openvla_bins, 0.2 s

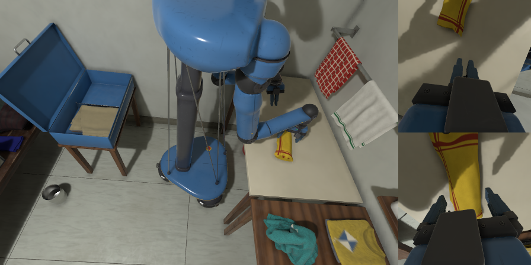R 507 29 1128, -10 58 81, 97 25 -6, 94. L 456 -178 1206, 14 82 55, -99 6 16, 14. Base. Camera 1215, 10 -58 -81

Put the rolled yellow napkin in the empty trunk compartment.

127 132 134 128 128 128 253 128 128 128 128 128 128 37 128 128 128
